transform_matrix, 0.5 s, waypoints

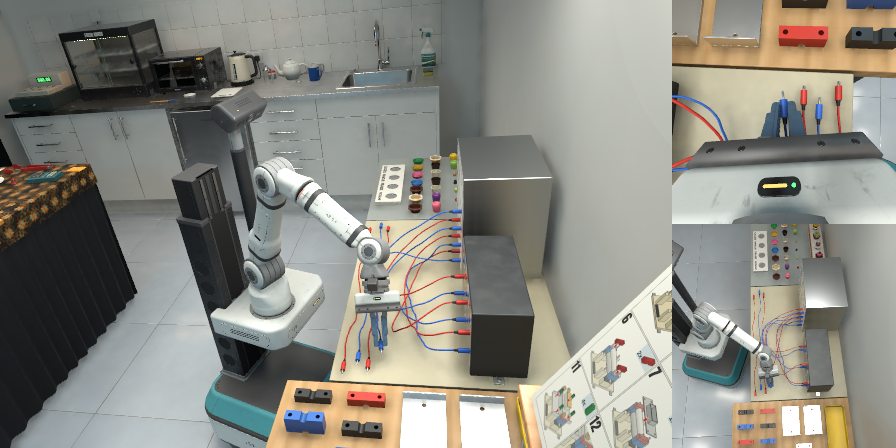R 597 -246 55, 25 -51 -82, -90 -43 0, 11. Base. Camera 998 -1059 909, -45 75 -49, 88 46 -11
matrix: 0.356 -0.902 0.245 0.597 -0.741 -0.432 -0.514 -0.246 0.570 0.001 -0.822 0.055; gripper: 0.011
base: 0.000 0.000 0.000

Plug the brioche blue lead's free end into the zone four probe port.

matrix: 0.699 -0.526 0.485 0.649 -0.433 -0.850 -0.300 -0.211 0.570 0.000 -0.822 0.105; gripper: 0.000
